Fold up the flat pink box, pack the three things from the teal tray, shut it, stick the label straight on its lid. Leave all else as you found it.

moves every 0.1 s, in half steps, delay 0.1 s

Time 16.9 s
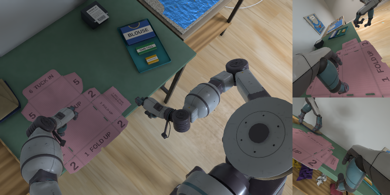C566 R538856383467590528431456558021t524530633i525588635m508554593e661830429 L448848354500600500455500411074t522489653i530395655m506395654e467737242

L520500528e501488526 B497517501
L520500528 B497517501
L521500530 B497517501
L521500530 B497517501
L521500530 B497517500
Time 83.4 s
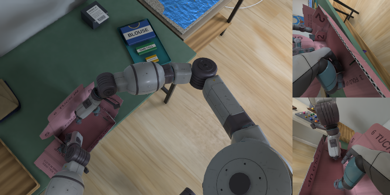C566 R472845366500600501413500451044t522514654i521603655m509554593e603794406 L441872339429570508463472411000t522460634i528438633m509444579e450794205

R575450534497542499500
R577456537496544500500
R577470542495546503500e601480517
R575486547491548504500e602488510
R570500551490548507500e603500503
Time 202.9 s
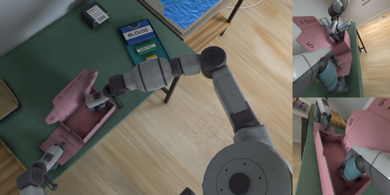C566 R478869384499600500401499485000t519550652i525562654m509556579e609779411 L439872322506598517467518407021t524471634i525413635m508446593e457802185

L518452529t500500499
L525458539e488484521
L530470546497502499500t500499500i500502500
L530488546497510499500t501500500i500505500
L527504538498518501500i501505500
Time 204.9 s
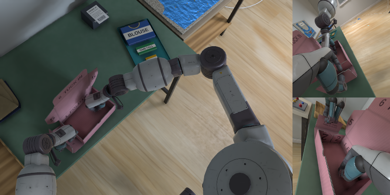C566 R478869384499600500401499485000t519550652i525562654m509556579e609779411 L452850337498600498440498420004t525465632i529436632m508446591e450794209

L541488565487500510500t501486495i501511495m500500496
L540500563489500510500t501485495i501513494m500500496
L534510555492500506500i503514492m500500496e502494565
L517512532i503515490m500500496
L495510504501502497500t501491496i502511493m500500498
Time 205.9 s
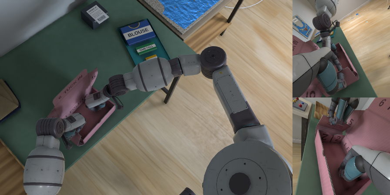C566 R478869384499600500401499485000t519550652i525562654m509556579e609779411 L458845345494600493440490420000t525462632i529437634m509446585e449792219

L466482460509484491500t500504500i499496500
L480460472505474496500t500506501i499490501m500500503
L492444482501466497500t500508501i498485500m500500505
L496436486500462500500t500510502i498483500m500499506
L496444491500466500500t499508503i498487500
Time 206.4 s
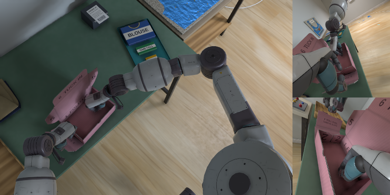C566 R478869384499600500401499485000t519550652i525562654m509556579e609779411 L452837335500600501456500410012t525469632i527426635m509447588e450789202

L496470495499482498500t499504501m500499503
Lt500500499i499497500
L495508504500500500500m500500501
Lt500498499
Lt500498500
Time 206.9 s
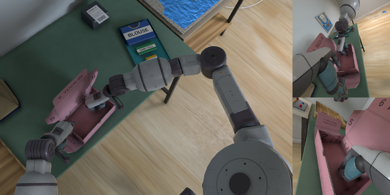C566 R478869384499600500401499485000t519550652i525562654m509556579e609779411 L452829333500600501471501404026t524476633i525413635m509445593e450785197

Li500499501
Lt500502506i498493509
Lt500515517i497479518
Lt499530519i497466516
Lt499533511i499472507
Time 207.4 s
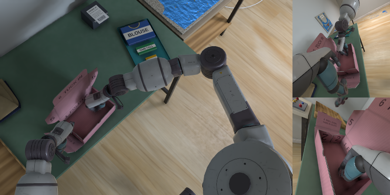C566 R478869384499600500401499485000t519550652i525562654m509556579e609779411 L452829333500600501470501404042t524483646i522396651m509445593e450785197

Lt498524501i500482499
hold
Rt505527488i506474487 Li500496499
Lt499502500
hold
hold
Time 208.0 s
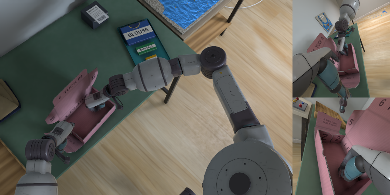C566 R478868384499600500401499485000t519550652i525562654m509556579e609779411 L452829333500600501470501404085t522514652i521370653m509445593e450785197

hold
Rt506528488i506473487
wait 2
Rt507528488 L495506494501486497500t500493502i500509502
L493508485504472494500t500489502i500513502e508490459
L491510480506466493500t500487501i500514501
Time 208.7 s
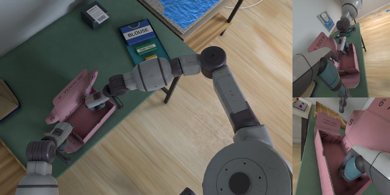C566 R478869384499600499401499485000t518551652i525562654m509556579e609779411 L452829332501600501477502403079t521511653i521376654m509445593e450785196

L491508480506466495500t500489500i500511500
L493510481506468495500t500491499i500510500
L492510482505468496500t500491500i500510500
L492510482505466496500t500490500i500506500
L493508481506466495500t500495500i500505500
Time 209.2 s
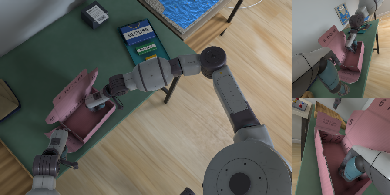C566 R478869384499600500401498485000t518551652i525562654m509556579e609779411 L450831326504600508509507401052t522493653i522395655m509445593e453783183

L493510481506468493500t500497500
L493510481504468494500t500501500i500501500
L492510482505466496500t500495500i500505500m500500499
L494510483505466496500t500499500i500501500m500500501
L493510481505466496500t500499500i500501500m500500501
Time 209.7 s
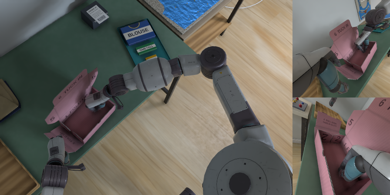C566 R478869384499600500401499485000t518551652i525562654m509556579e609779411 L450832320506599515540511409044t522487653i522400655m509445592e456782174

L493512481506468495500t500499500i500498500e511494475
L492514484506468495500e509494476
L495516485505468496500
L496522486503468497500
L498528490503472497500
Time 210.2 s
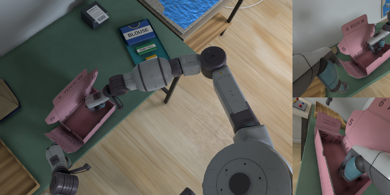C566 R478869384499600500401499485000t518551652i525562654m509556579e609779411 L449834315505597522567513427043t522486653i522399655m509445593e459782168

L499542498504478498500
L503556507503484501500
L506566513503488501500
L508568516503490503500
L508570516502492504500
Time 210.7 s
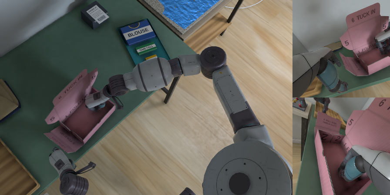C566 R478869384499600500401499485000t518551652i525562654m509556579e609779411 L450847315501597526578515440043t522486653i522399655m509445593e460788169

L509566516502492504500e499534522
L505542511e500518513
hold
L495504503
hold
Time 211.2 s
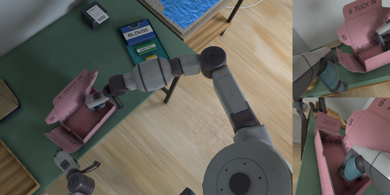C566 R478869384499600500401499485000t518551652i525562654m509556579e609779411 L452857317498596527581518444043t522486653i522399655m509445593e460795173

hold
hold
hold
L497502503
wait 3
L520494528500488504500
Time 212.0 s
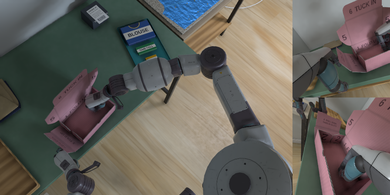C566 R478869384499600500401499485000t518551652i525561654m509556579e609779411 L452857317498596527581518444043t522486653i522399655m509445593e460795173

L543484555502476510500
L552484569504468518500
L545490569505464526500e497588627
L540496567510464531500e507586634
L531500567508472532500e514576626
